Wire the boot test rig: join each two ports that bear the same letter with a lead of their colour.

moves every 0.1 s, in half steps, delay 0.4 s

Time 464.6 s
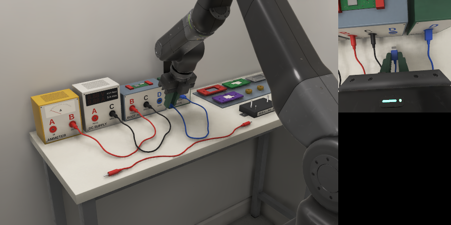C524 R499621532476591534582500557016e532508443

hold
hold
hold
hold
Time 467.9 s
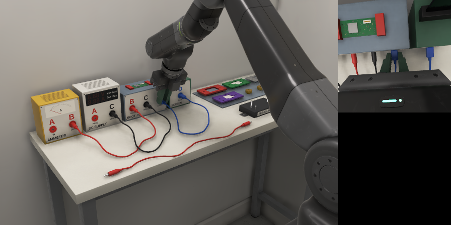C524 R493622541477592533583500556016e528516448

hold
hold
R501498496500500500511
hold
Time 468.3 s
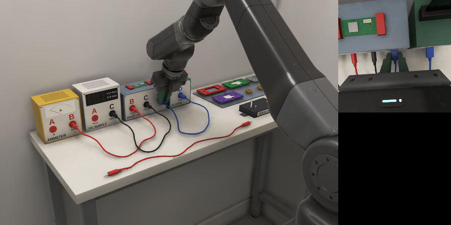C524 R493622541476591535582500557016e529515448

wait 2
R503494495
R511486483
R522474467500498500500
R527458445500488500500
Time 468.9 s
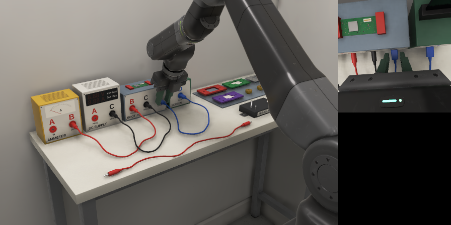C524 R493622540476591535582500557027e529514447

R527452425500476500495
R513456405500464500500
R492466391500454500500
R471480390500448500500
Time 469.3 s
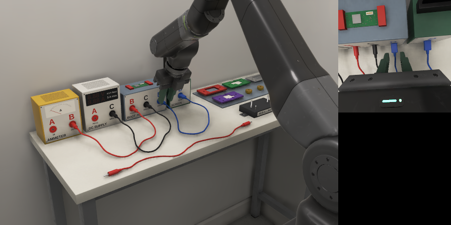C524 R496618535475591534581500558027e531510445

R458492394498446498500
R451500400498444498500
R450500404500444500500
R452500406498444500500
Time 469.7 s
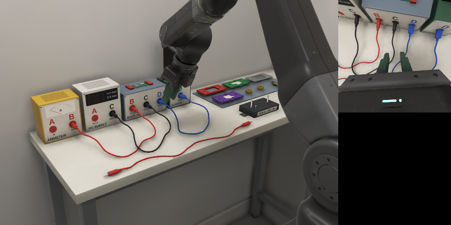C524 R497609514466590526561500579022e537496432

R452500406498444500500
R450502406498444500500
R450504404500444500500
R449508400500444500500
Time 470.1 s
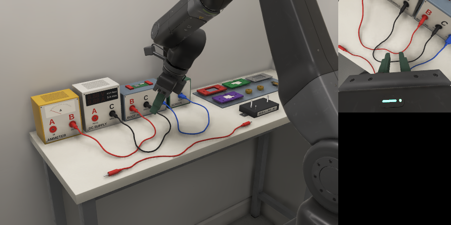C524 R487609492459591510523499597022e536491424

R448514398498446500500
R452524406498452500500
R456534417500460502500
R468536435500470502500
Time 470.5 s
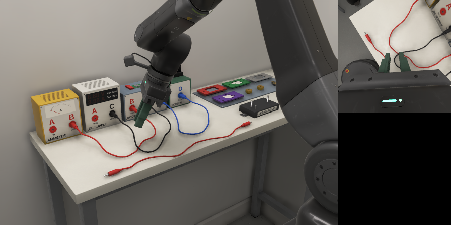C524 R476610471459591492480500598022e532490419

R478530453498480500500
R491518475
R498504492500498500500
hold
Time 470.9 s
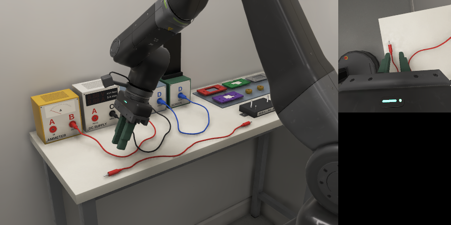C524 R465616452464591479448500586022e523492414

hold
hold
hold
R502498502
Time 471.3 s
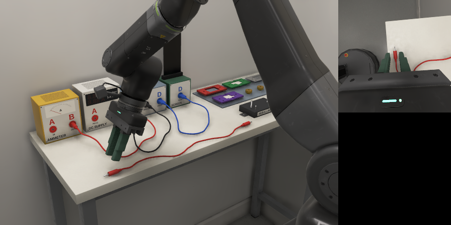C524 R463620447466591476443500582022e519494414

hold
R502500502
R502500500
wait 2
R502514498
R502528498
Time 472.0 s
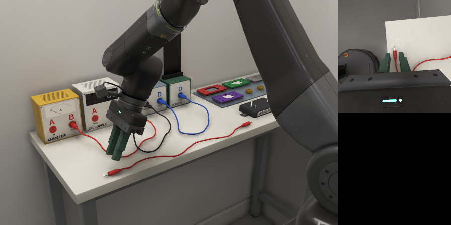C524 R463620448466591476443500582022e519494414

R502538498
R502540498
R502532498
R502522500
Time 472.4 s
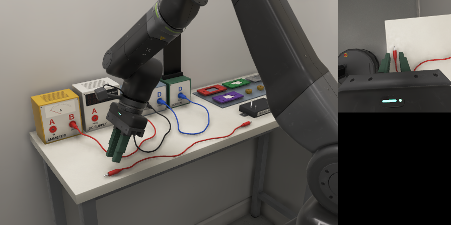C524 R463622447466591476443500582022e519494415

R502512500
hold
hold
R502498498500500500478
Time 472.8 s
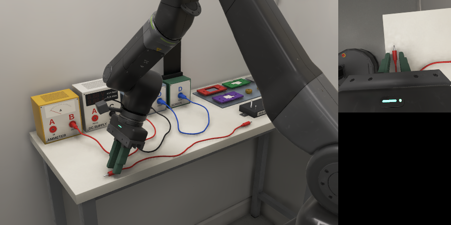C524 R463630447466591476443500582022e515499418

hold
R502498500
hold
hold
hold
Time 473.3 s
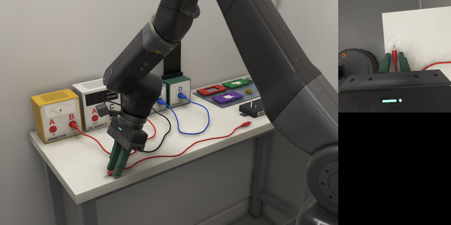C524 R463631447466591476443500582022e514500419

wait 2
R502478498500504502500
R498456498500510502500
R489444504500524500500
R476442513500538500500
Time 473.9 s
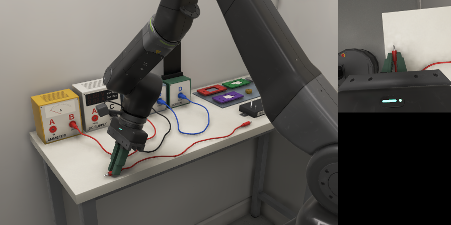C524 R463631447466591476443500582010e514500419

R464454522500546500500
R455472530500550500500
R454486532500550500500
R455494532500550500500
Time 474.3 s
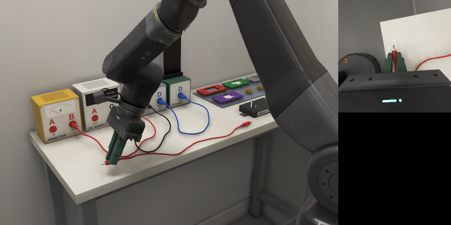C524 R461622448462591481455500589010e518495415

R455500530500552502500
R457504529500552502500
R457504529500550500500
R457504531500550500500
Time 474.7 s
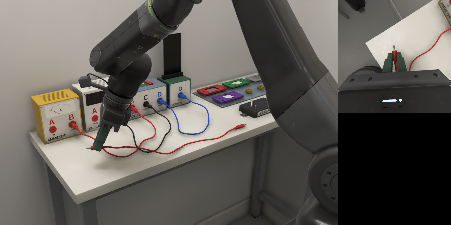C524 R451616455458591496491500600010e518493410

R457506531500550502500
R458506533500552502500
R456508536500552500500
R453508538500550500500
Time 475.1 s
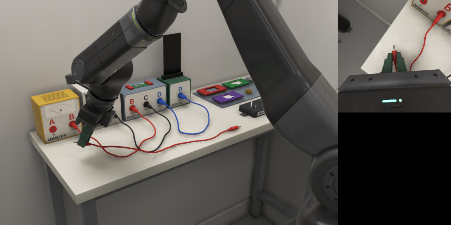C524 R441617462460591512529500596010e511497408

R454508544500548502500
R456508546500544502500
R465506540500528500500
R476504532500514500500
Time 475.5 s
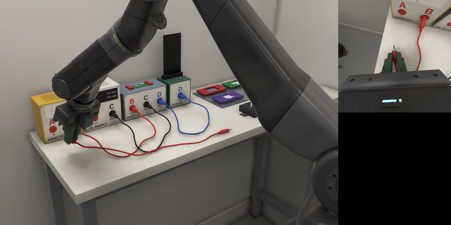C524 R431619469468591526563500577010e503503408

R490502519
hold
hold
R504496499
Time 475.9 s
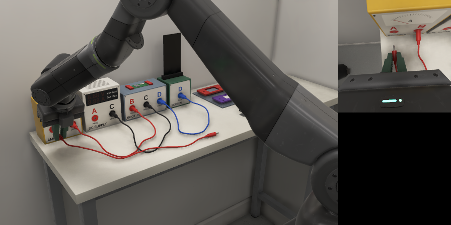C524 R421621479476591534581500558010e494514411

hold
hold
R500498502
R499498506
R498498509
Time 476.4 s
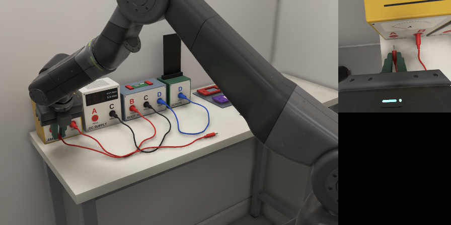C524 R420622480476591534582500557010e493516412

R498498509
R498498509
R498498509
R498498509
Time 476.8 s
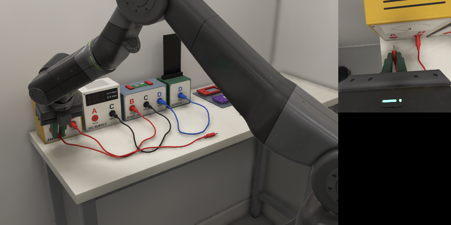C524 R420622481476591534582500557010e493516412

R498498509
R497496507
R495496507
R496498509
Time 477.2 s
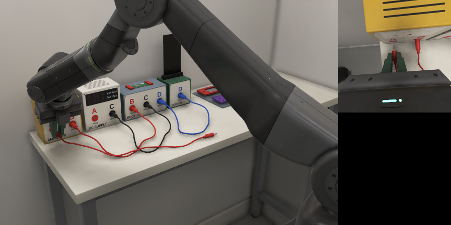C524 R419622483476591534582500557010e492518413

R498500509
R496498509
R496496509
R494496511
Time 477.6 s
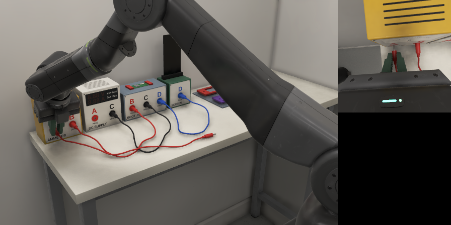C524 R417622485476591534582500557010e492519414

R492498512
R492498512
R491498516
R490498519
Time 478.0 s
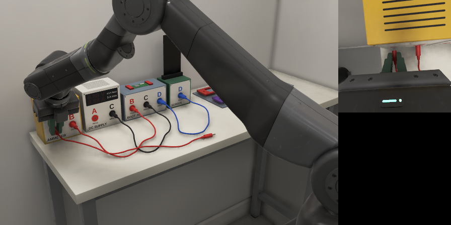C524 R417622486476591533582500557010e491521415

R488498521
R488496519
R491496516
hold
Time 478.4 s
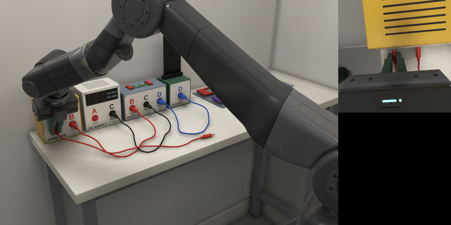C524 R416622487477592532582500557010e490523416

hold
R497496507
R502496500
R504496497
hold
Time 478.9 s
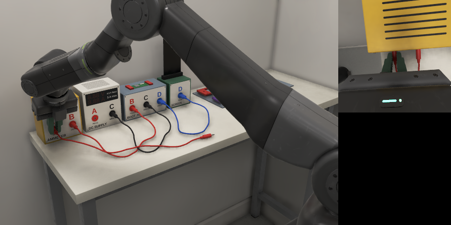C524 R415622488478592532582500557010e490524417

R504496499502500502500
hold
hold
R504496499500500500512
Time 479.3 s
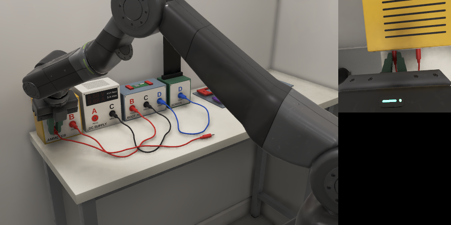C524 R415622488476591534582501557010e490522416

hold
hold
hold
hold
hold
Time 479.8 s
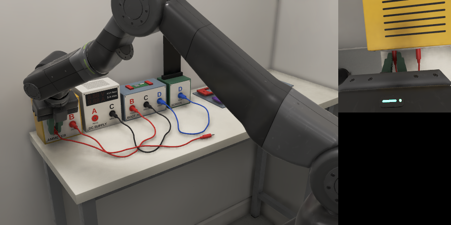C524 R415622488476591534582501557010e491522416

R503496495
R513486483
R526472468502502500500
R544456454502510500500
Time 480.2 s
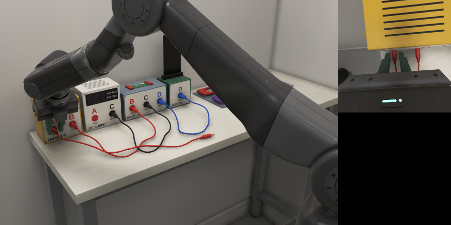C524 R416622488476591534582501557022e491522416

R561450449500522500500
R586454460500534500500
R607464476500544500500
R618478496498550500500
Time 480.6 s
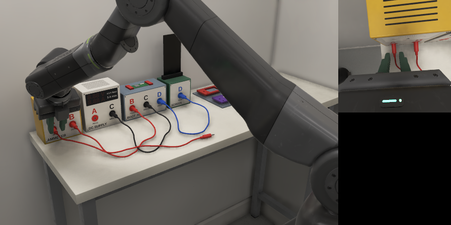C524 R419618483477591535583500556022e493517413

R619490514498554500500
R617496523500556498500
R613498524500556498500
R609498524500556500500
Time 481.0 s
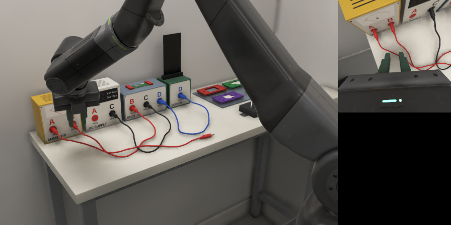C524 R439609475487590541595500530022e503502406

R609498522500556500500
R609498522500556498500
R609498522500556498500
R609498524500556500500
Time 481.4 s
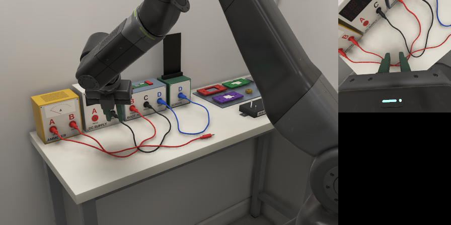C524 R465608480505591542599500488022e512496408

R613500524502556500500
R617504525502554498500
R617508525500550498500
R609516524500546500500
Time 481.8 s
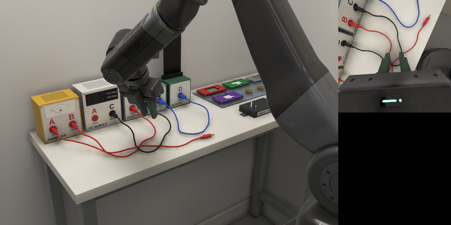C524 R489608486522591535585500447022e518493412

R598524521500538500500
R577526515500528500500
R553524509500518500500
R527514505500508498500
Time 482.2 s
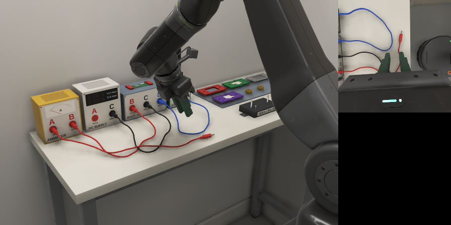C524 R514610491534591524557500418022e526493419

R510504500
R500498498502500500500
R500498498
hold
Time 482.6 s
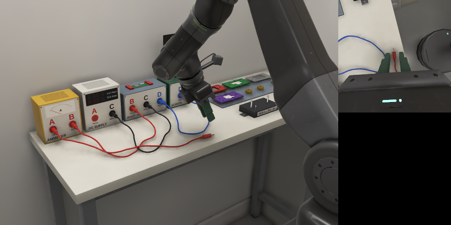C524 R529616495538591517540500409022e531495427

hold
hold
R500498498
hold
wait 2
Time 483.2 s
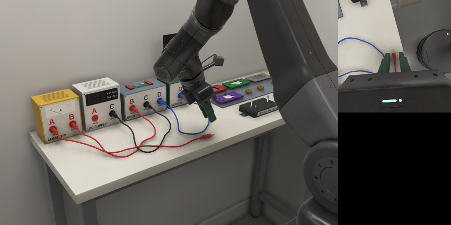C524 R529616495539591517540500408022e531495427

R496518499
R492540500
R492552500500498500500
R494554499
R496546499
R498534498
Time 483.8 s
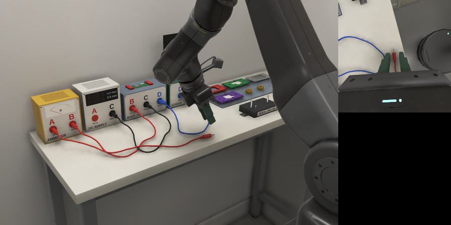C524 R529619495539591517540500408022e530496428

R500516498
R502504498
hold
R502498500500500500478
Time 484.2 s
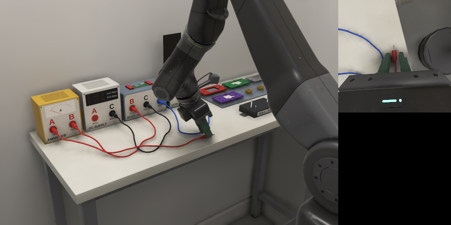C524 R527630495539591517541500409022e525503433

hold
hold
hold
hold
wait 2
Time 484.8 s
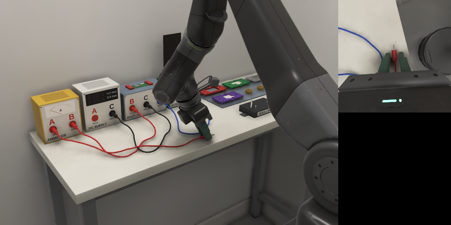C524 R527631495539591517541500409022e525504434

hold
R497476496500496500500
R495452495500490500500
R488430492500480500500
R478418490500468500500
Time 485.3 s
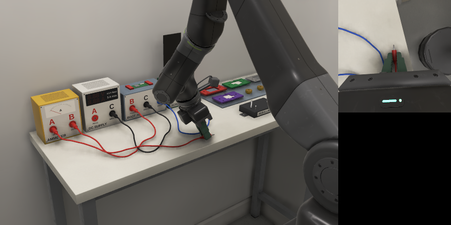C524 R527631495539591517541500409010e525504435

R457416489500456500500
R436426489500450500500
R422450490500448500500
R416472491500448500500
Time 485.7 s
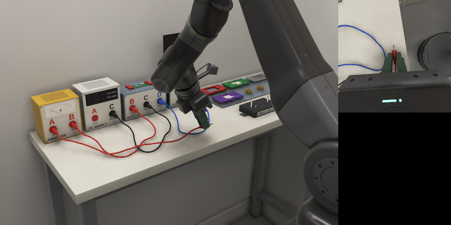C524 R525619494536591522552500414010e527498429

R415486493500448500500
R417494493500448500500
R417500493500448502500
R417504493498448502500
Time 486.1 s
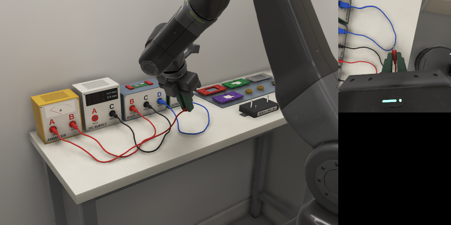C524 R510606492526591534580500440010e530490417

R419510494498448500500
R417514495500448500500
R418522497500448502500
R416530499500448502500
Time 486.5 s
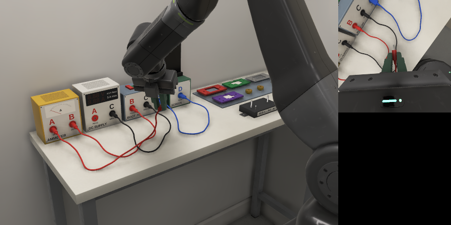C524 R491605490510591541597500476010e526490413

R415542505500448502500
R415548512500448500500
R423544522500456500500
R435534532500466502500
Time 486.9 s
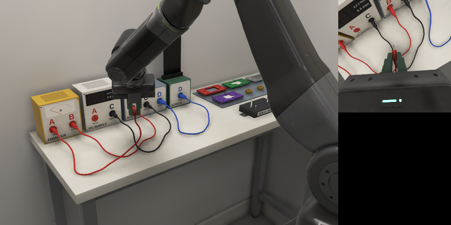C524 R472610490493591541599500517010e519493413

R456520536500478502500
R474510532500488500500
R488502519
hold
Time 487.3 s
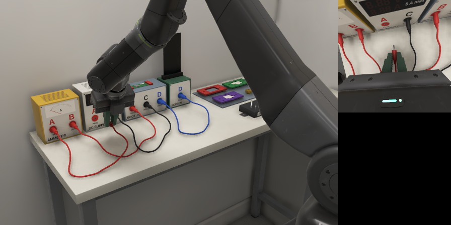C524 R453620494479591536587500550010e510503418

hold
hold
hold
hold
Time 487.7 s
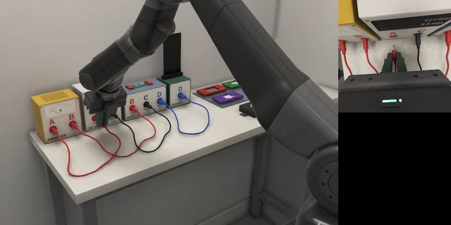C524 R448622499476591534582500557010e506510423

hold
R504498499
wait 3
R500498502
R497498505
R495498507
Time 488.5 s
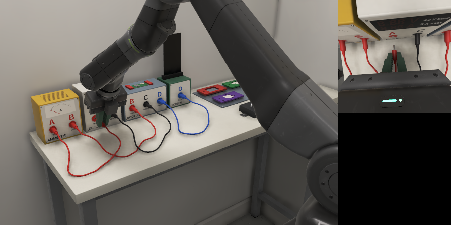C524 R448622499476591535582500557010e506510423

R497498507
R497498507
R495498507
R496498509
R498500509
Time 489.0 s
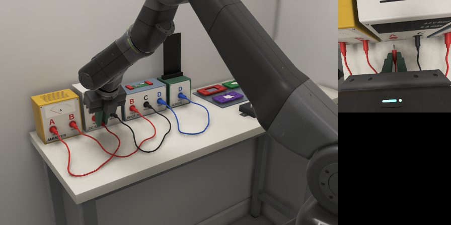C524 R447622500476591535582500557010e506510424

R497498507
R495498507
R495498507
R495498507
